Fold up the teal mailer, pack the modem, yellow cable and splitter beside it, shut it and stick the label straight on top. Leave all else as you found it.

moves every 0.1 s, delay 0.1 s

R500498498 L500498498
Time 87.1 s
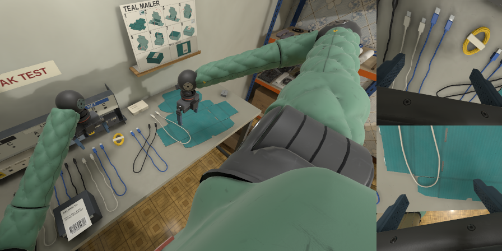C548 R502651399500600500564500577110e620551387 L398651363500600500564500577110e384643246 E450548

R500498499 B500499499
B498496498
B496491496
B495486494
B493482492
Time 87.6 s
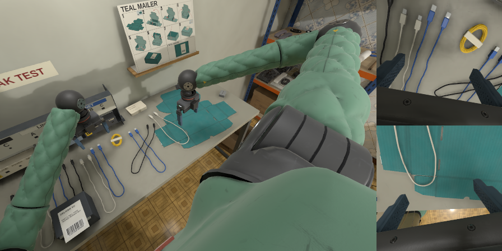C548 R503651400500600500564500577110e620551388 L398651364500600500564500577110e385643246 E450548

L501499500 B491478490
B489473489
B488470487
B487467485
B485464483
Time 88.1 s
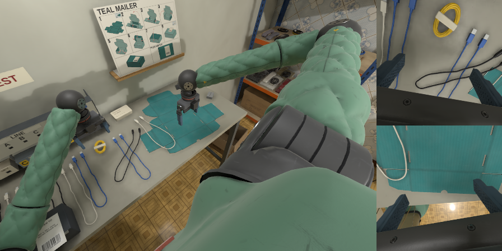C548 R502651400500600500564500577110e618551387 L398651364500600500564500577110e383643245 E450548

B484460482
B483457481
B482456480
B481454479
B481454480
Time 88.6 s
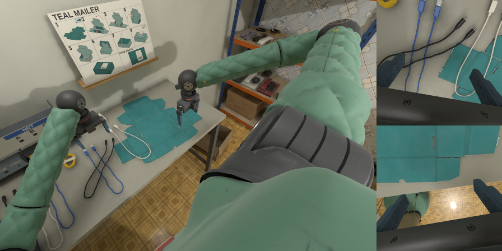C548 R502651400500600500564500577110e617551387 L398651363500600500564500577110e382643244 E450548

B481453479
B480452478
B480452478
B481452479
B482454479
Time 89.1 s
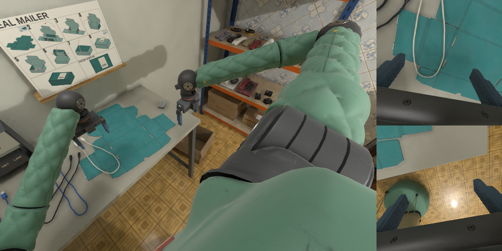C548 R502651400500600500564500577110e616551387 L398651363500600500564500577110e382643244 E450548

B482456480
B482457481
B483460482
B484463483
B486465484
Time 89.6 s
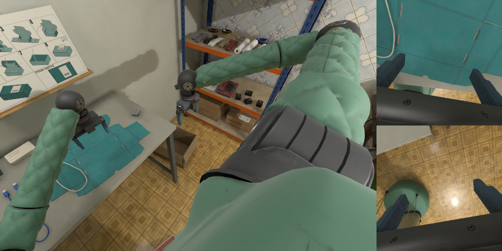C548 R502651399500600500564500577110e616552387 L397651363500600500564500577110e382643244 E450548

B488469486
B489472487
B490476489
B492481492
B494485494
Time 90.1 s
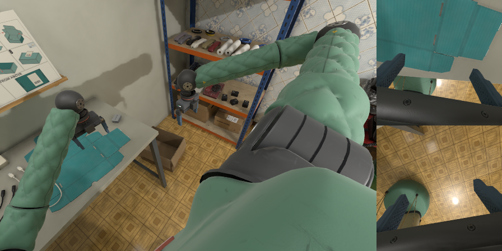C548 R501651399500600499564500577110e618552387 L397651363500600500564500577110e382643245 E450548

B496489495
B498493497
hold
hold
hold
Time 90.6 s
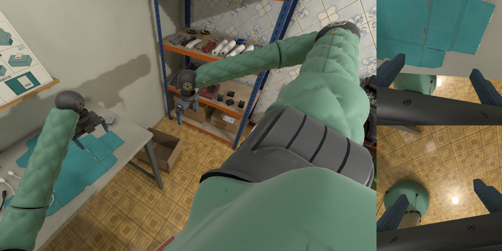C548 R501651399500600500564500577110e619552387 L397651363500600500564500577110e384643246 E450548

hold
hold
hold
hold
hold
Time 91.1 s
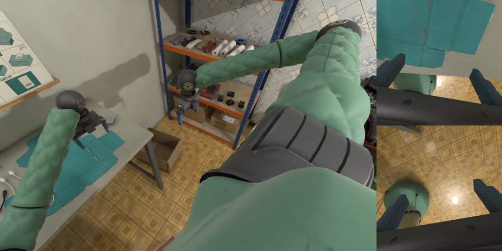C548 R502651400500600500564500577110e620551387 L398651363500600500564500577110e384643247 E450548

hold
E505500
E523500
E553500
E588500
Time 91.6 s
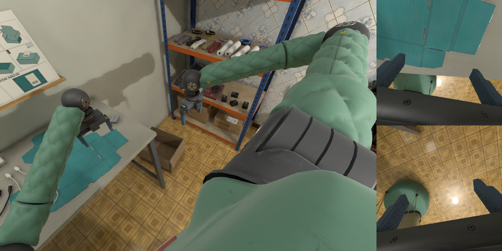C548 R510651399500600500567500574110e627552382 L404651368500600500567500574110e385643252 E453548

E618500
E636500
E642500
E634500
E613500
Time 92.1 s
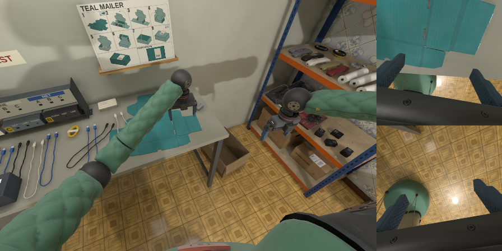C548 R610651362500600500598500518110e693552277 L507651401500600500598500518110e422643320 E490548

E581500
hold
hold
hold
hold
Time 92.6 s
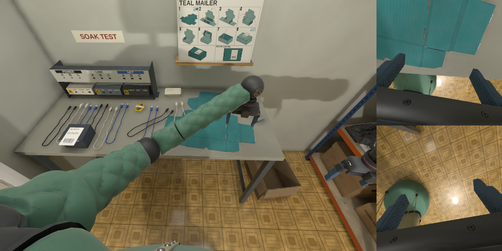C548 R649651318500600500599500484110e697552209 L565651390500600500599500484110e457643343 E510548

hold
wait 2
L486498500500492500460e491498503
L473498502500484500460e478498504
L465499503500481500460e472499504
L467500502500482500460e474500502
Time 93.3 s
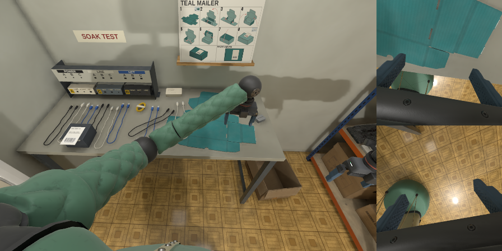C548 R649652317500600500599500483110e697552209 L560651390500600500600500495098e452643344 E510548

L467500502500482500460e475501501
L468500502500481500474e472496504
L469501501500481500500e467490508
L469502501500482500500e464485510
L467502502500482500500e462482511
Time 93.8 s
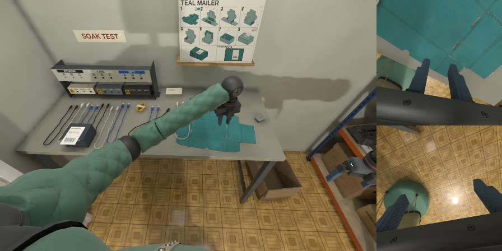C548 R649651317500600500599500483110e697551209 L543652391500600500596500529032e434642345 E510548

L468503501500482500500e463481510
L468504501500482500500e464480509
L469504500499482499500e464479508
L469505500499481499500e465478507
L468506500500481500500e465476506
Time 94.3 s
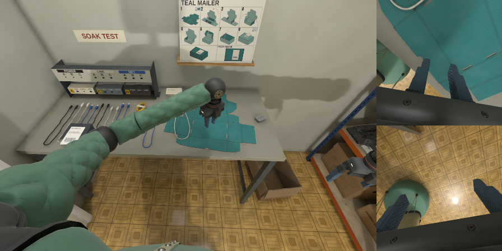C548 R649651317500600500599500483110e698551209 L527654392500600500580500560032e412631349 E510548

L469507499500482500500e468481502
L469508499500481500500e474493494
L469510499500481500500e478504487
L470511499500482500500e480508485
L471511498500482500500
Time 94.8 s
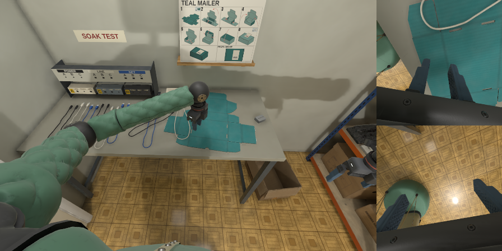C548 R650651317500600500599500483110e698551209 L511660391500600500554500584032e394625346 E510548

L472512497500481500500
L475511498500481500500
L478511498500483500500
L487506498500490500500
L495501499500496500500
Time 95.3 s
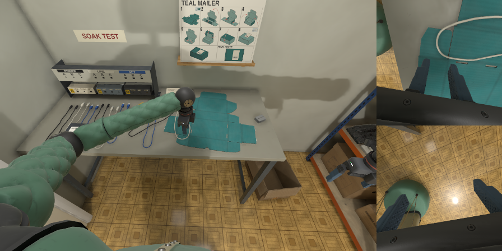C548 R650651317500600500599500483110e698551209 L497666391500600500523500597032e384629337 E510548

hold
hold
hold
hold
L498498499
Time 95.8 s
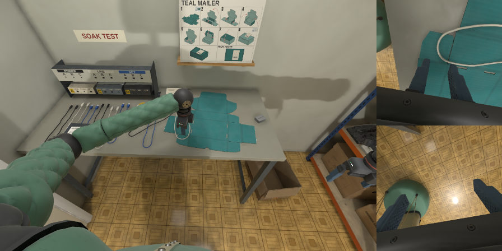C548 R650651317500600500599500483110e698552209 L496667391500600500519500598032e383630336 E510548

L498498498
L498498498
hold
hold
hold
L492511499
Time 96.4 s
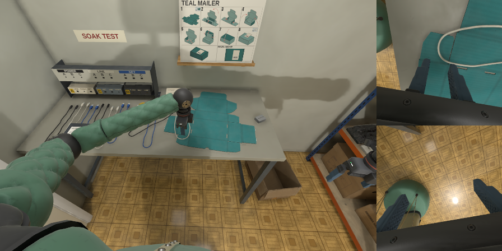C548 R650651317500600500599500483110e698552209 L496666390500600500519500598032e383630336 E510548

L486523499
L486529498e493505491
L492527498e497505494
L495524499
L498517500
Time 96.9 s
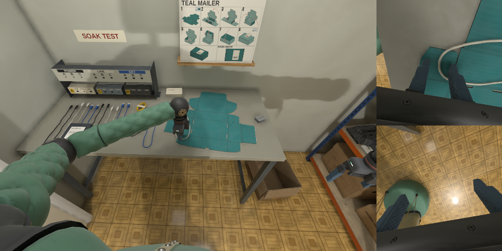C548 R650651317500600500599500483110e698551209 L491679390500600500519500598032e379632332 E510548

L499510500
L499506499
hold
hold
L498502499500500499468
